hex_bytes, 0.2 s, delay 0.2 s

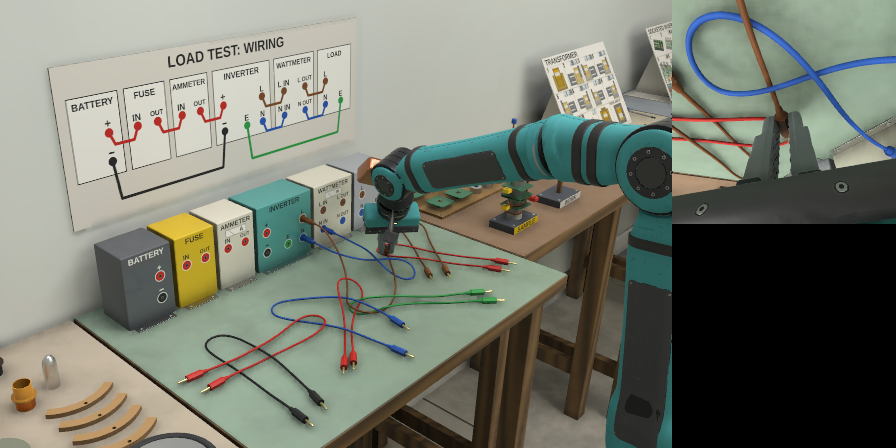R 112 702 1419, -5 91 42, -99 0 -11, 11. Camera 742, 0 42 91, 100 0 0

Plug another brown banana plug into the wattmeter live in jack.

6D695E8216AB8334E9FFF
